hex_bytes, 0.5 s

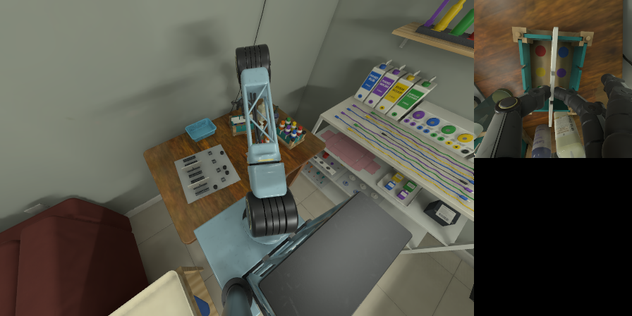R 56 828 970, -1 100 4, -24 -4 97, 0, tips 0 -14 173, 30 96 176, 0 8 175, -30 95 176. Camera 948, 0 82 57, 100 0 0

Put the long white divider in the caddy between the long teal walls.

8017F8832800800800FFF800800800800800800800800800800800800
